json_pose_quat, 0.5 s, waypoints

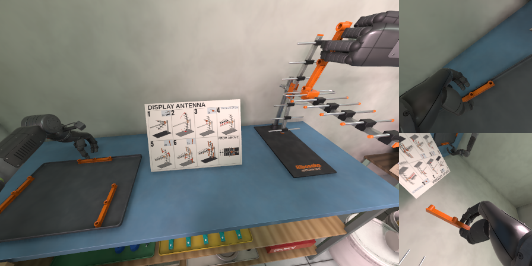R 557 -228 479, 97 23 0, -23 97 1, 8, tips 15 36 124, 24 59 125, 6 59 125, -10 42 56, -22 41 52. L 550 598 62, -12 -10 -99, -96 -25 14, 34, tips 15 -22 124, 24 -71 125, 7 -71 126, -10 -41 66, -22 -39 60. Base. Head 9 29. Camera 145 15 516, 80 13 -58, 15 -99 -2
{"right": {"position": [0.557, -0.228, 0.479], "rotation": [0.702, -0.078, 0.703, 0.082], "gripper": 0.008, "thumb": [0.015, 0.036, 0.124], "index": [0.024, 0.059, 0.125], "middle": [0.006, 0.059, 0.125], "ring": [-0.010, 0.042, 0.056], "little": [-0.022, 0.041, 0.052]}, "left": {"position": [0.550, 0.598, 0.062], "rotation": [0.074, 0.790, -0.608, -0.017], "gripper": 0.034, "thumb": [0.015, -0.022, 0.124], "index": [0.024, -0.071, 0.125], "middle": [0.007, -0.071, 0.126], "ring": [-0.010, -0.041, 0.066], "little": [-0.022, -0.039, 0.060]}, "base": [0.000, 0.000, 0.000], "head": [0.151, 0.500]}

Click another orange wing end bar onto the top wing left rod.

{"right": {"position": [0.557, -0.227, 0.479], "gripper": 0.000, "thumb": [0.017, 0.051, 0.119], "index": [0.023, 0.052, 0.122], "middle": [0.006, 0.053, 0.121], "ring": [-0.011, 0.042, 0.056], "little": [-0.021, 0.041, 0.052]}, "left": {"position": [0.548, 0.600, 0.049], "rotation": [0.072, 0.790, -0.608, -0.021], "ring": [-0.010, -0.041, 0.065], "little": [-0.021, -0.039, 0.059]}, "head": [0.149, 0.498]}
